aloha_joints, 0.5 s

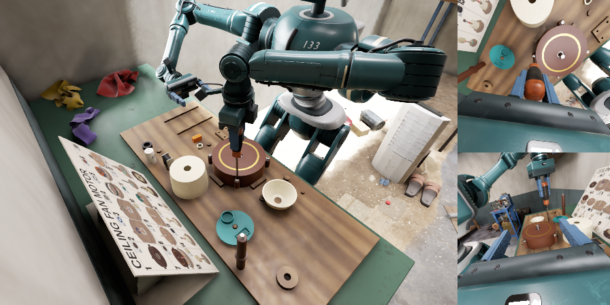R joints 110 72 -139 110 -163 -58 54, 382 -174 1010, 3 100 1, 100 -3 0, 100. L joints 120 29 -109 96 -64 85 -3, 454 109 1043, 0 1 -100, -90 -43 0, 29. Torso joints 360. Base. Camera 784 460 1485, -46 -54 -71, -75 66 -1
[2.099, 0.502, -1.897, 1.676, -1.124, 1.486, -0.051, 0.26, 1.929, 1.262, -2.427, 1.925, -2.838, -1.007, 0.940, 0.91, 0.360, 0.000, 0.000, 0.000]

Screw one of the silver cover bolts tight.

[2.147, 0.486, -1.986, 1.673, -1.072, 1.424, 0.554, 0.00, 1.929, 1.262, -2.427, 1.925, -2.838, -1.007, 0.941, 0.91, 0.359, 0.000, 0.000, 0.000]
